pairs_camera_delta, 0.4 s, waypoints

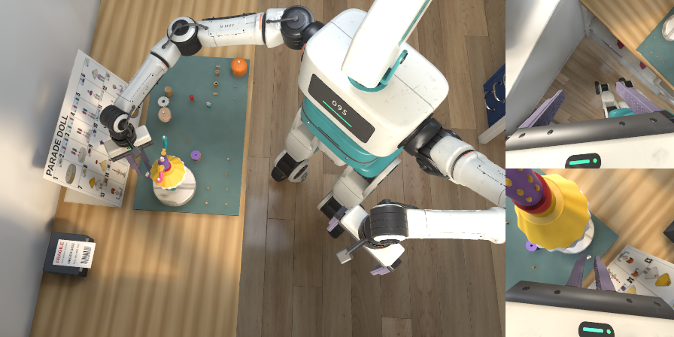R -351 -1 1418, 9 51 86, -89 43 -17, 22. L 237 185 1036, -2 33 94, -69 -69 23, 128. Base. Camera 1436, 2 -33 -94

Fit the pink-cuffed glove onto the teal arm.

R: position x=-1 y=+21 z=+59 rotation rx=+0.1 ry=+0.1 rz=+0.1 | L: position x=+0 y=+0 z=+0 | base forward=+0 left=+0 turn_left=+0.0
